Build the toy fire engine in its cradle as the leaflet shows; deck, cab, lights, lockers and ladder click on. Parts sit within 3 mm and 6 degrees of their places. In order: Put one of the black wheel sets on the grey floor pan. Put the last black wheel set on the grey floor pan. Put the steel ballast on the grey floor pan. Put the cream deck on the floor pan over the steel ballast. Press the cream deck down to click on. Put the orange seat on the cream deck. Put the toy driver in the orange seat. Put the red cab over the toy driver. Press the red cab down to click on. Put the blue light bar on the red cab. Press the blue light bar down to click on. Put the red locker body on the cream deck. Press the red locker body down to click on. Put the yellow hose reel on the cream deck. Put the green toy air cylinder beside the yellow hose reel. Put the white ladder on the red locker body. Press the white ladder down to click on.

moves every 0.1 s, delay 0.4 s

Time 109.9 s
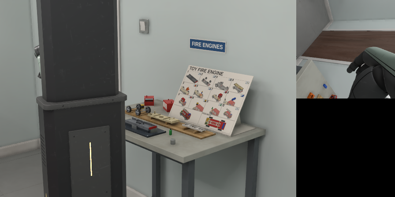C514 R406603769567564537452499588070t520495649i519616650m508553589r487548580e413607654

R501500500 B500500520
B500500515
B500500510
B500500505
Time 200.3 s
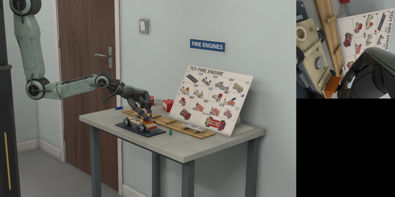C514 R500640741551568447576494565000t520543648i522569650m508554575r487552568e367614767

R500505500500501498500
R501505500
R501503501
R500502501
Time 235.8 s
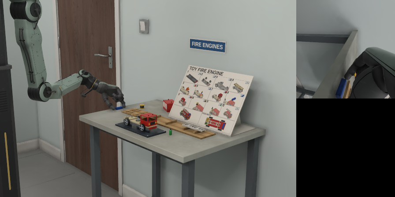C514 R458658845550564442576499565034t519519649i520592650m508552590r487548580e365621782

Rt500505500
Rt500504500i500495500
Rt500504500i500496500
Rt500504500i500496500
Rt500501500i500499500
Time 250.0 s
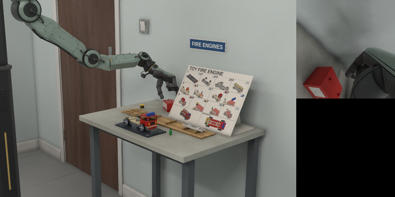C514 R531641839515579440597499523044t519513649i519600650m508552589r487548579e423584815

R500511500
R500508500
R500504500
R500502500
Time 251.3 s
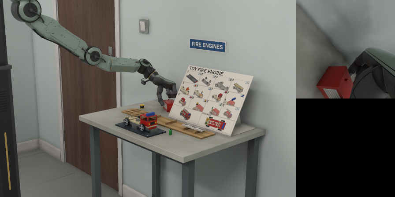C514 R531651839515579440597499523042t519515649i519599650m508552589r487548579e425581816

Rt500499500i500499500
Rt501507499i501492499m500500499r500500499
Rt502515498i502485498m500500496r500500496
Rt502521496i503480496
R500499500m500500496r500500496
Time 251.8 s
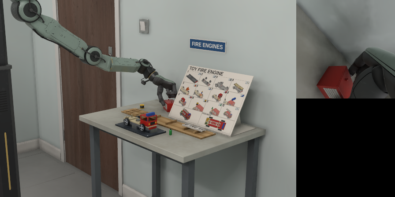C514 R531651839515579440597499523033t519520649i519593650m508552589r487548579e425581816

R500497500t501521496i502479496m500500496r500500497
R500494500m500500496r500500497
R500491500m500500496r500501497
R500487500m500500496r500501497
R500484500
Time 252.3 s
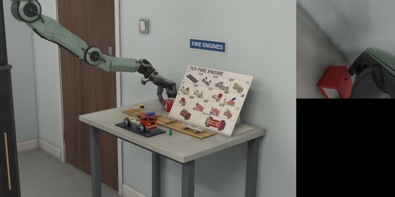C514 R531651839515579440597499523031t520522648i520591650m508552585r487548575e425581816

R500486500m500500497r500501497
R499493500
Rm500501497r500501498
hold
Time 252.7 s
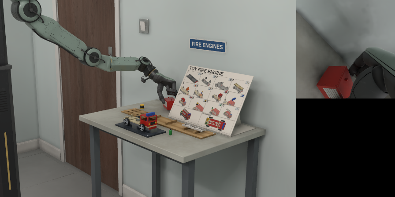C514 R531647839515579440597498523031t519522648i519591650m508553580r487549571e424582815

Rr500502499
R499497496500499500500
R495492489
R491489482500498500500
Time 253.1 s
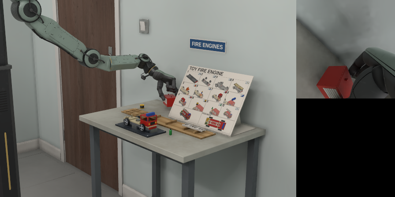C514 R531644839515579440597499523031t519522648i519591650m508553576r487550568e423584815

R488488478500496500500
R487488475500496501500
R486488472500496501500
R484488469500495500500
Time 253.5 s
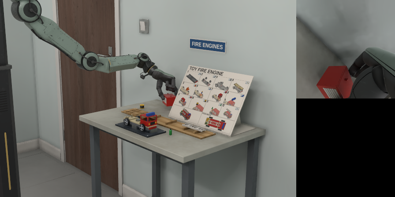C514 R530641836516579441597498524031t519522648i519591650m508554576r487552568e421587812

R482489464499495500500
R479489459499494500500
R477490454500494501500
R475493452500493501500
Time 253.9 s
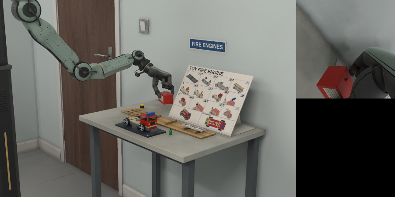C514 R524636825520579442595499531031t519522648i519591650m508554576r487552568e413599803

R475494452499493500500
R475496451499493500500
R476498451499493501500
R476500451499493501500
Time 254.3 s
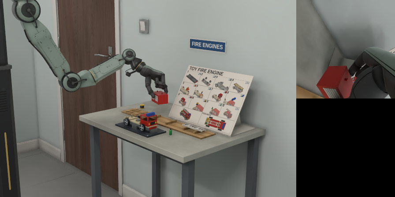C514 R514632807525580445591499540031t519522648i519591650m508554576r487552568e401610790

R476502452500493500500
R475505452500493500500
R476507453499494501500
R478510458499494501500
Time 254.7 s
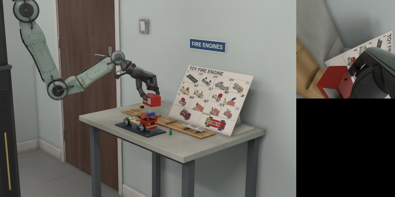C514 R504630786532579448586499551031t519522648i519591650m508554576r487552568e387617778

R482512465500495500500
R487511474500497500500
R492510483499498501500
R496507492
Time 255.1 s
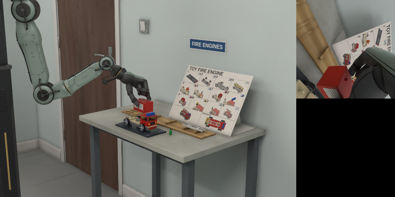C514 R493632765537579452580499560031t519522648i519591650m508554576r487552568e374621770

hold
hold
hold
R500501501500500499500
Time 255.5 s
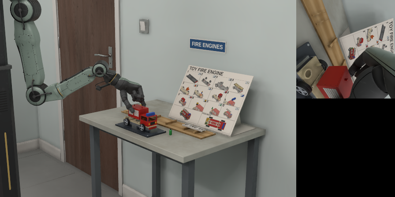C514 R488637755540579454576500565031t519522648i519591650m508554576r487552568e366622768

R500503501
R499505501500500499500
R500504500
R500503500
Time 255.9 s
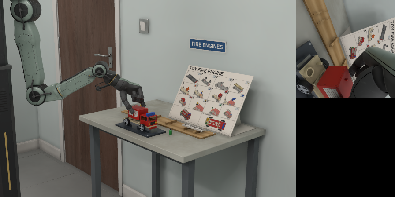C514 R488637755540579453577500564031t519522648i519591650m508554576r487552568e366622768

R500503500
R500503500
R500503500
R500503500
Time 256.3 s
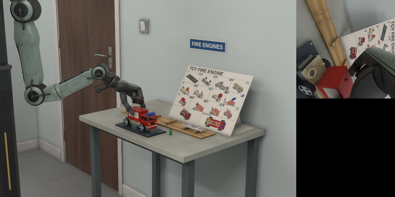C514 R488639755541579453577499564031t519522648i519591650m508554576r487552568e364622769

R500503500
hold
hold
hold
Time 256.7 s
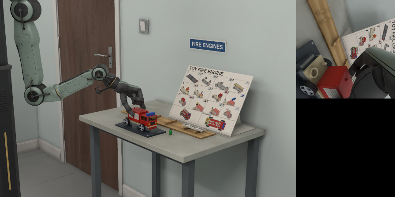C514 R488641755541579453577499564031t519522648i519591650m508554576r487552568e364622769

Rt500511499i501490499
Rt500499500i500499500
Ri500501500
hold
Rt501500500i500501500
Rt500499500i500501500
Rt500495500i500505500m500500501r500500501
Rt500493500i500506500m500499506r500498505
Rt500495500m500499507r500499506
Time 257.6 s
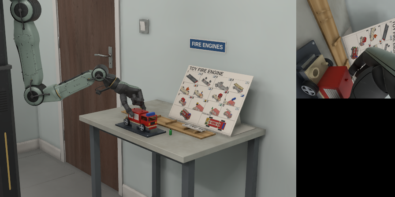C514 R488641755541579453577499564035t519519649i519593650m508554576r487552568e364622769

Rt501498500m500500507r500499506
Rm500500507r500499506
Rm500500507r500498505
R500499500r500498504
R500496500
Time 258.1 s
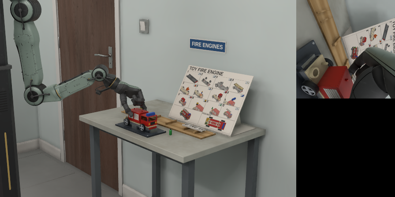C514 R488641755541579453577499564043t519513649i519599650m508552582r487551573e364622769

R499492500
R499488500r500500501
R497485498
R493481495
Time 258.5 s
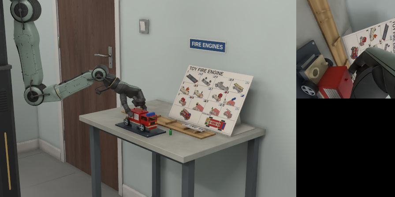C514 R488641755541579453577499564043t520513649i519599650m508553589r487549579e364622769

R489482491
R486486488
R486493488
R488501491
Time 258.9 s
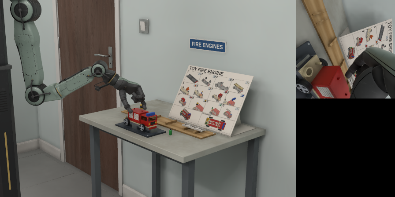C514 R487635754541579453576499564043t520513649i519599650m508553589r487548580e365622768

R492504494
hold
hold
hold
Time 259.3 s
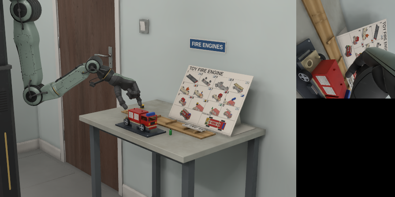C514 R481630750541579454576498565043t520513649i519599650m508553589r487548580e363622768

R500505500
R500509500
R500510500
R500508500
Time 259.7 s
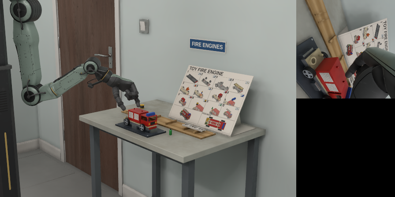C514 R480631749541579453576499564043t520513649i519599650m508553589r487548580e360622769

R500508500
R499508500
R498512500i501500500
R498515499
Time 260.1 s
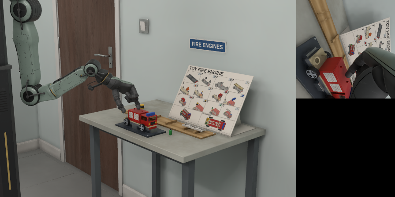C514 R480635749541579453577499564043t520513649i519599650m508553589r487548580e359622769

R498518499i503499501
R498520500
R498519500
Ri504497501
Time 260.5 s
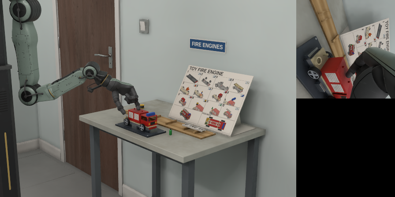C514 R480636749543578454576496564044t520513649i518600649m508553589r487548580e357622769

R499518501
R499517502
R500511501i505495501
R502505500
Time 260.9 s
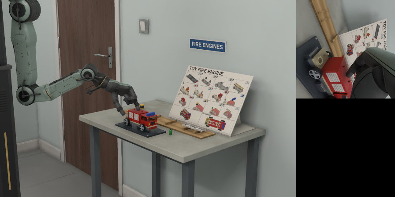C514 R479637749545577454576493564044t520513649i518601650m508553589r487548580e355622770

R504499500
R503493500i505495501
R501489500
R500486500i501499500
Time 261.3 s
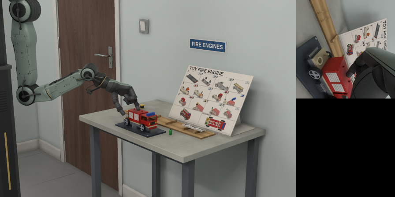C514 R479637749544577454577494564044t520513649i518600650m508553589r487548580e354622770

R499491500i498503499
R500497500i497503499
hold
hold
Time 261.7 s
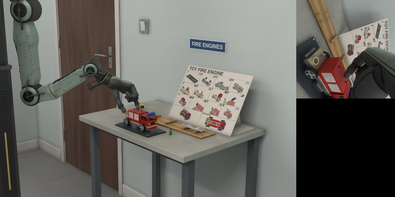C514 R480633749541578454577498564041t520513649i523595651m508553589r487548580e359622769

R500500509500499500500t500502500i499498500
R501500519499497499500t500506500i500495500
R503500529498495499500t500509500i500491500
R503500537498494499500t500511500i500490500
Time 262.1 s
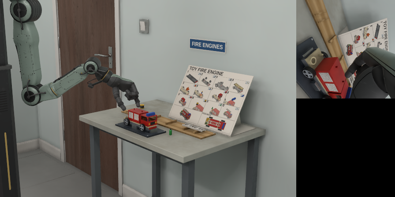C514 R480631749541579453576499564043t520513649i520598650m508553589r487548580e361622769

R504499544499493498500t500503500i500496500
R505499549499493497500t501517497i502484497m500500498r500500498
R505500550499492497500t500499500i500499500m500500501r499500500
R504501550499492498500t500501501i500499501m500500501r500500501
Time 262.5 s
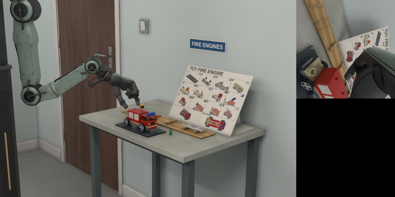C514 R481631758544577454573499568033t520520649i520591650m508553589r487548580e360622769

R504501550499492498500t500504500i500497500m500500501r500500501
R505501550499492497500t502522495i503479495m500500496r500500497
R505502550499492497500t500502500i500498500m499500500r500500499
R504503550499492497500t499493501i498508501m500500501r500500501
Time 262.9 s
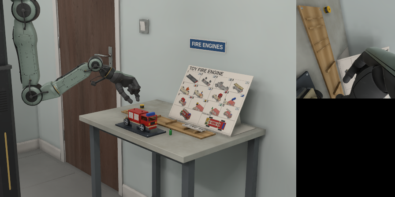C514 R483631780551574457565499576019t520529648i521582649m508552589r486548579e359622769

R505504550499492497500
R505506549499491498500i499506501r500500501
R505507549500491498500
R504509549500492497500
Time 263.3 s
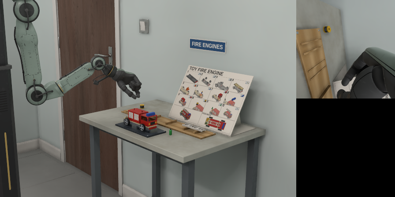C514 R485631802559571461556498583007t520538647i522574648m508552588r486548578e363622771

R504512548500492497500
R504515546500492498500
R504518540500493498500
R503520532500495498500
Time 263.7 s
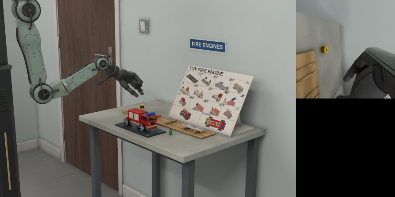C514 R488634824566568468546498589021t519528648i520584650m508552590r486548580e368621775

R502518522500496498500
R502514513
R501508505
R500503501501499500500
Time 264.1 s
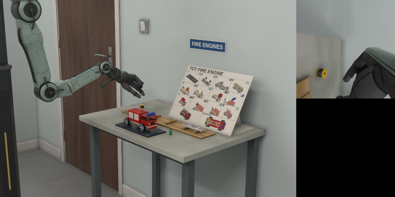C514 R490641844571565473537498593021t519528648i520584650m508552590r486548580e373620780

hold
hold
R501505499
R501511500
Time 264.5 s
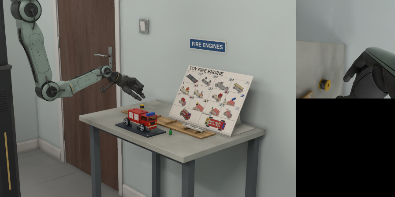C514 R490646849573564475534498594021t519528648i520584650m508552590r486548580e374620782

R501516500
R501517500
R501514499
R500511499
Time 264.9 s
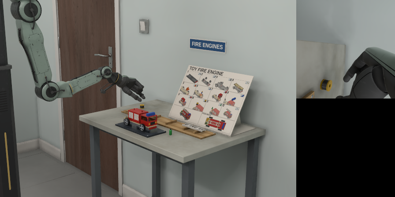C514 R490647849573564476534497594021t519528648i520584650m508552590r486548580e374620781

R500508500
R500505500
hold
hold
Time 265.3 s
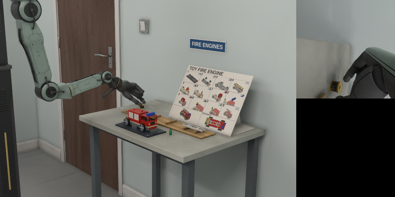C514 R491654849573564476534497594021t519528648i520584650m508552590r486548580e374620781

R500500500
hold
Rt500501500i500498500
Rt500505500i500495500
Ri500495500
Ri500494500
Rt500503500i500494500
Rt500503500i501494500
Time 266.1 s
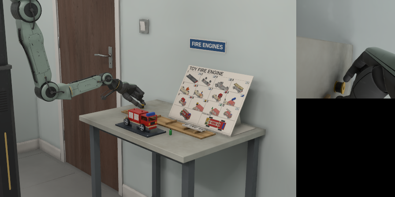C514 R491656849573564476534497594021t519528648i520584650m508552590r486548580e373620781

Rt500503500i501494500
Rt501500500i500498499
Rt501504499i501495498m500500499r500500499
Rt501509498i501492497m500499496r500500496
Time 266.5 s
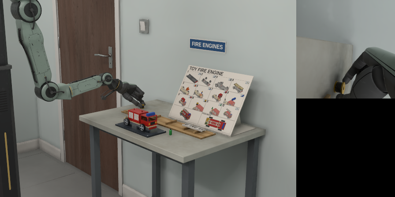C514 R491656849573564476534497594013t519533648i520577650m508552589r486548580e373620781

Rt500510498i501491498
R500499500t500510498i501491498m500500496r500500496
R500497500m500500496r500500497
R500493500m500500496r500500497
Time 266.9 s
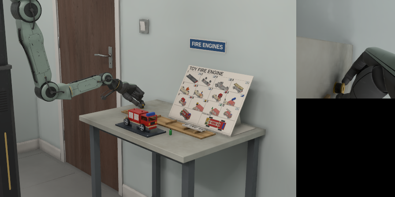C514 R491656849573564476534497594011t520533649i521574650m508552589r486548580e373620781

R500489500m500500496r500501497
R500485500m500500496r500501497
R500483500
R500489500t502510497m500500496r500501497
